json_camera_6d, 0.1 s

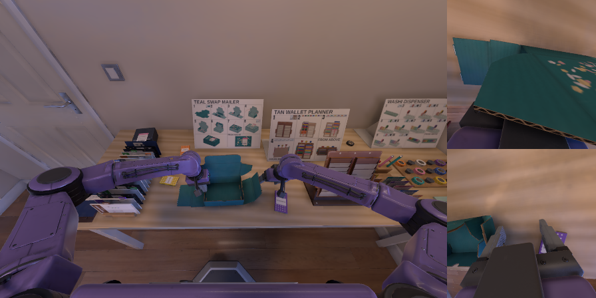R 218 158 732, -16 45 88, 99 6 14, 74. L -91 186 709, 18 65 74, 98 -15 -11, 0. Base. Head 0 48. Camera 714, 0 -67 -74
{"right": {"position": [0.218, 0.158, 0.732], "rotation": [-0.009, -0.891, 0.454, 0.988, 0.064, 0.144], "gripper": 0.074}, "left": {"position": [-0.091, 0.186, 0.709], "rotation": [-0.037, -0.748, 0.662, 0.983, -0.146, -0.110], "gripper": 0.000}, "base": [0.000, 0.000, 0.000], "head": [0.000, 0.836]}

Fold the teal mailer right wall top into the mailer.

{"right": {"position": [0.190, 0.155, 0.729], "rotation": [-0.009, -0.891, 0.454, 0.988, 0.064, 0.144], "gripper": 0.075}, "left": {"position": [-0.091, 0.194, 0.718], "rotation": [-0.036, -0.744, 0.667, 0.984, -0.143, -0.106], "gripper": 0.000}, "base": [0.000, 0.000, 0.000], "head": [-0.001, 0.835]}
